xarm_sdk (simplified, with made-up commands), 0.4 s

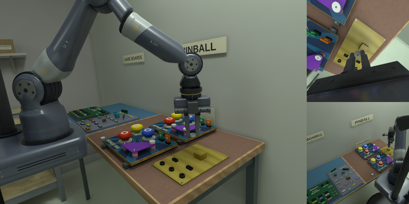R 443 -324 76, 0 0 -100, 75 -67 0, 19. Base. Camera 12 -725 312, 56 80 -21, 80 -59 -9
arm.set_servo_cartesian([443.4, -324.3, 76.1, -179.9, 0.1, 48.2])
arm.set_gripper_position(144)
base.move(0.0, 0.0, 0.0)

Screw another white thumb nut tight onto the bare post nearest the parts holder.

arm.set_servo_cartesian([393.7, -293.0, 79.0, -180.0, 0.0, 66.1])
arm.set_gripper_position(0)
